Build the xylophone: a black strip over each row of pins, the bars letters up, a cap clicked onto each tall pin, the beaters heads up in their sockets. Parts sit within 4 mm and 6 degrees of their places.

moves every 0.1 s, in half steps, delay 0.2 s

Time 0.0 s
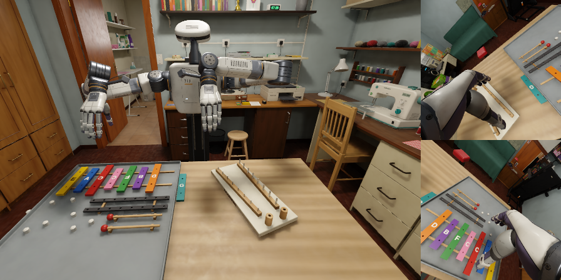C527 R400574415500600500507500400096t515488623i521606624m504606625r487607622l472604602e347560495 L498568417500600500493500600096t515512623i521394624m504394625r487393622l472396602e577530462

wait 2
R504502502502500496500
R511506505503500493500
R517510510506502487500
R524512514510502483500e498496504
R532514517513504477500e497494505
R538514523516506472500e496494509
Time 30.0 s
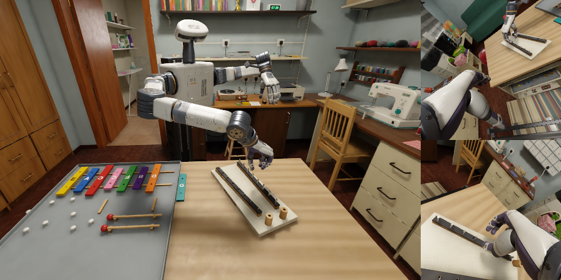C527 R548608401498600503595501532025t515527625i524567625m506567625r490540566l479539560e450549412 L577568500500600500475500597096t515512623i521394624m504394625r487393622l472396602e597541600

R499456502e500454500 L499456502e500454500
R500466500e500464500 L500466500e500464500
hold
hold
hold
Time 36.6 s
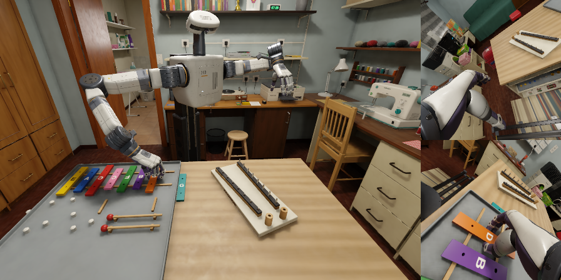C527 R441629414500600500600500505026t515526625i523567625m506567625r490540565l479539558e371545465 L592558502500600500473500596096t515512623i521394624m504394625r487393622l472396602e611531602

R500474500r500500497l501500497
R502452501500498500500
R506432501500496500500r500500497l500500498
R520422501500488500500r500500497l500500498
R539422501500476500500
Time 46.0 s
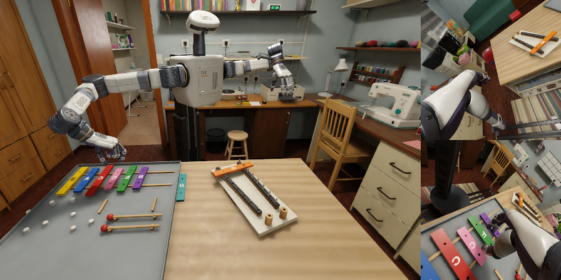C527 R395607411500600500593500538038t515520625i524573626m507573626r490540566l478539559e367545477 L592558502500600500473500596096t515512623i521394624m504394625r487393622l472396602e611531602

R396544495499538502500
R420556495499528502500
R448562497499518502500
R477554498499508502500
R491542500
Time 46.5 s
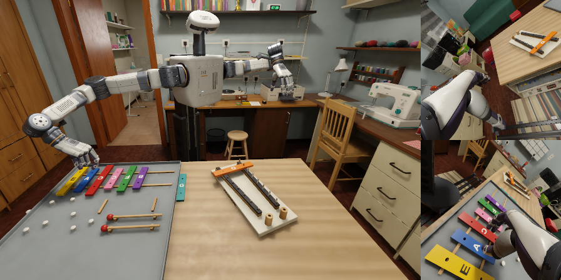C527 R372615410501600500599499510038t515520625i524573626m507573626r490540566l478539559e367548479 L592558502500600500473500596096t515512623i521394624m504394625r487393622l472396602e611531602

R499522497
R500508500500500500500
hold
hold
R503510499
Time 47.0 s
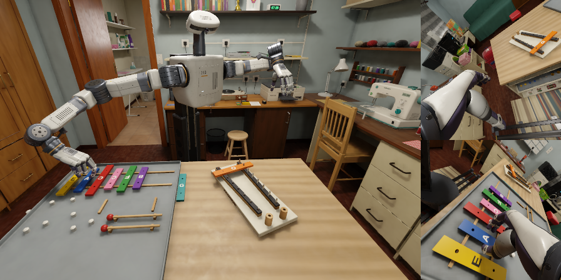C527 R369624410500600500600500506038t515520625i524573626m507573626r490540566l478539559e368552477 L592558502500600500473500596096t515512623i521394624m504394625r487393622l472396602e611531602

R503522499
R501526498500502500500
R501522498t500507500i500494500m500494500
R501516498
R500510500t500507500i500494500m500494500
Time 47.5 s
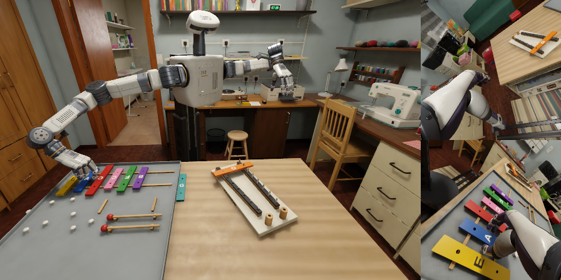C527 R369628410500600500600500505035t515522625i524572626m507572626r490540566l478539559e369554476 L592558502500600500473500596096t515512623i521394624m504394625r487393622l472396602e611531602

R500504500t500503499i500498499m500499499
Rt501507498i499497499m500497499r500500499
Rt501511497i499495499m499495498r500500497l501501498
Rt501513497i499494499m499494498
Rr500500497l501501497
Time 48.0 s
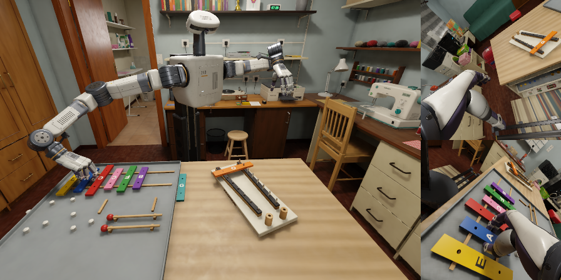C527 R369630410500600500600500505027t515526625i524568625m507568625r490540565l478539559e369554475 L592558502500600500473500596096t515512623i521394624m504394625r487393622l472396602e611531602

R500490500i499494498m500494498r500500497
R500474500l500500498
R504452500r500500497l500500498
R512432499500502500500
R533424496500506500500r500501497l500501498
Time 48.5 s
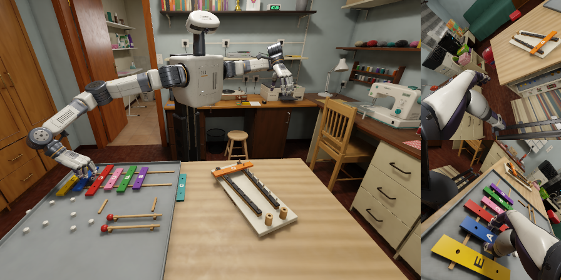C527 R370625410500600500600500505025t515527625i524567625m506567625r490540561l479540555e368552477 L592558502500600500473500596096t515512623i521394624m504394625r487393622l472396602e611531602

R562424490500512500500
R591438486500518500500r500501498l500501498
R610454484500522500500
R619474484500524500500
R621484483500524500500r500501499l500501498
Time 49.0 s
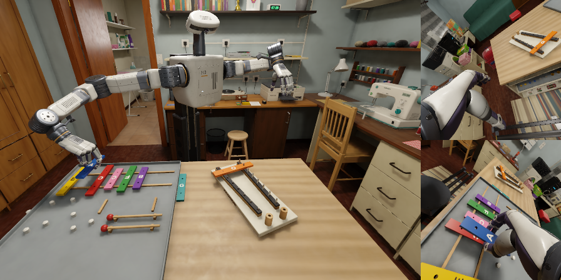C527 R386609407500600500600500494025t515527625i524567625m506567625r490541557l478541552e366546483 L592558502500600500473500596096t515512623i521394624m504394625r487393622l472396602e611531602

R621494483501524498500
R624498482499526497500
R624500482498526499500r499501499
R621500483500524500500
R621500483500524500500e510484452
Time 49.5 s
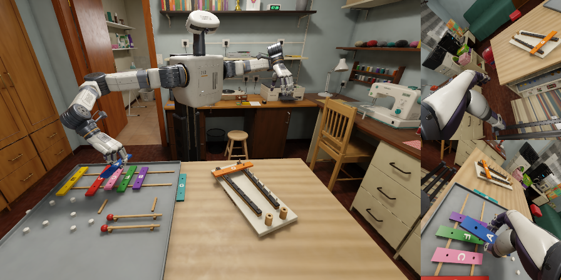C527 R416607403499600500596501474025t515527625i524567625m506567625r490542556l478542550e366543481 L592558502500600500473500596096t515512623i521394624m504394625r487393622l472396602e611531602

R622500481501524498500e513484444
R622500481499526497500e519482436
R622498481498526499500e525480424
R623500484500524500500e533486416
R625500484500524500500e541496409
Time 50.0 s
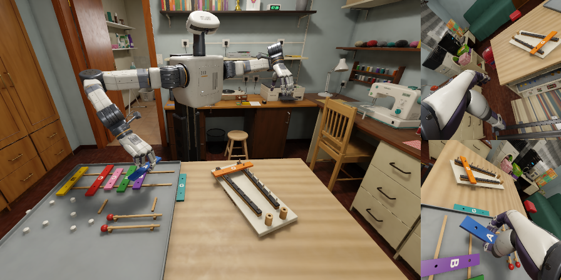C527 R443607398500600501590501456025t515527625i524567625m506567625r489543556l478542550e369539469 L592558502500600500473500596096t515512623i521394624m504394625r487393622l472396602e611532602

R624500482500526500500
R622500481498526499500
R622498481498526499500
R621498483501526498500
R624498482501526498500
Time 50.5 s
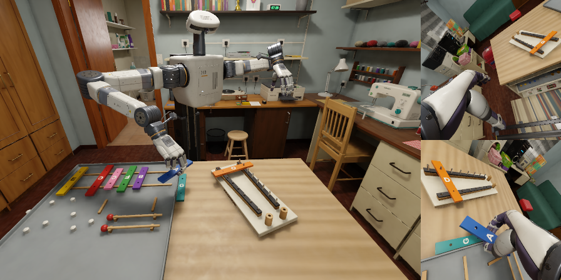C527 R473607394499600500579501439025t515527625i524567625m506567625r489543556l478542550e381538447 L592558502500600500473500596096t515512623i521394624m504394625r487393622l472396602e611531602

R622500481500526500500
R622500481500526500500t500512497i500494499
R621500483500526500500e619506428
R621500483498524499500e622502439
R621502483498524499500
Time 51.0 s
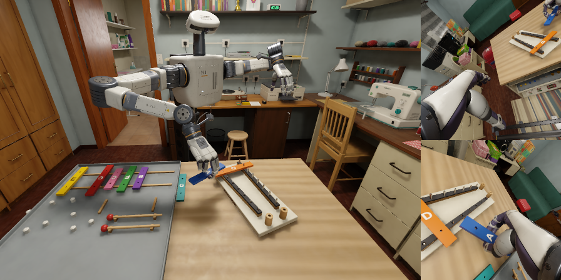C527 R506607389500600502563501422025t514527625i524567625m506567625r489543556l478542550e410541421 L592558502500600500473500596096t515512623i521394624m504394625r487393622l472396602e611531602

R621506483500524500500
R616512485500524500500
R604518486500522500500
R586524488498518499500e602510491
R560530491498512499500e574514498
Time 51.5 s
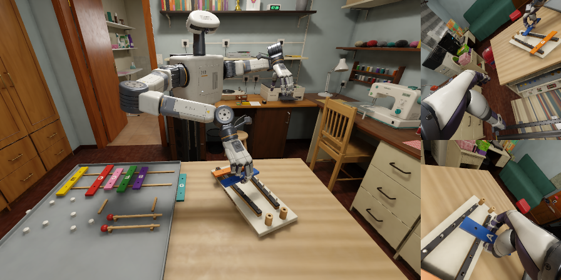C527 R532609385500600501548501412025t514527625i524567625m506568625r489543556l478542550e435543413 L592558502500600500473500596096t515512623i521394624m504394625r487393622l472396602e611531602

R531532495e539514501
R512528499500502500500
hold
hold
hold
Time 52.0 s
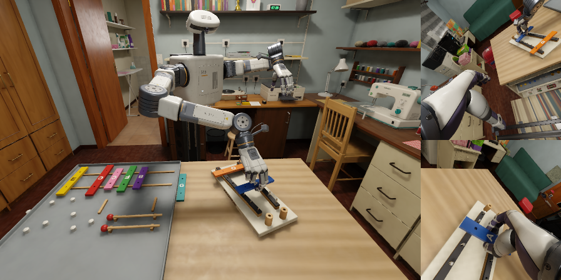C527 R543615384500600501541501409025t514527625i524567625m506568625r489543556l478542550e452546412 L592558502500600500473500596096t515512623i521394624m504394625r487393622l472396602e611531602

hold
R498500499500502500500
R498504499500504500500
R498508499
R500510500
R500510500
R500510500t502512497
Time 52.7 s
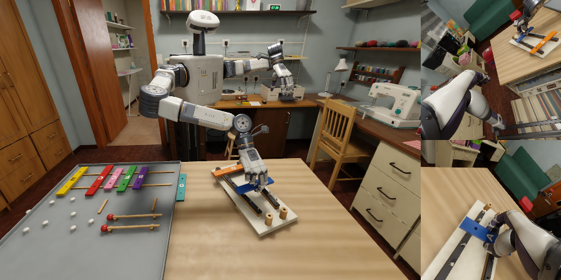C527 R543617384500600501539501408025t514527625i524567625m506568625r489543556l478542550e452547412 L592558502500600500473500596096t515512623i521394624m504394625r487393622l472396602e611531602

R500510500
R500510500
R500512500
R500512500
R500512500
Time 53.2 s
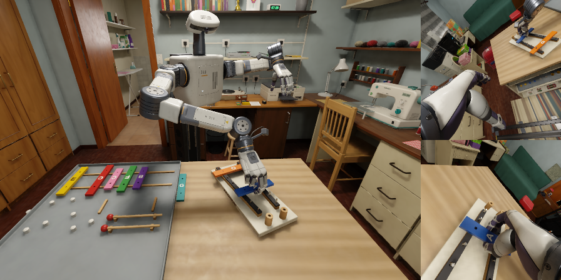C527 R543619383500600501539501408025t515527625i524567625m506567625r489543556l478542550e452548412 L592558502500600500473500596096t515512623i521394624m504394625r487393622l472396602e611531602

R500510500
R500510500
R500510500
hold
hold
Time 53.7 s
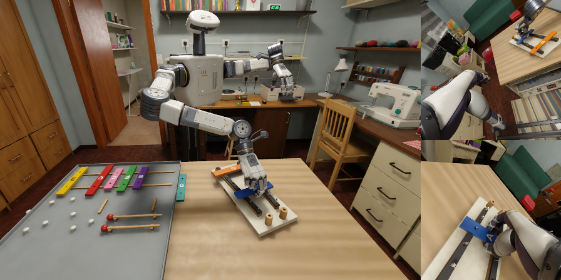C527 R543622383500600501539501408025t515527625i524567625m506567625r489543556l478542550e453550412 L592558502500600500473500596096t515512623i521394624m504394625r487393622l472396602e611531602

R500500500
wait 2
Rt501506499i499497499m500497499
Rt499500500i500499500m500499500
Rt500498500i500502500m500502500
Rt500496500i500504500m500504500
Ri500505500m500504500
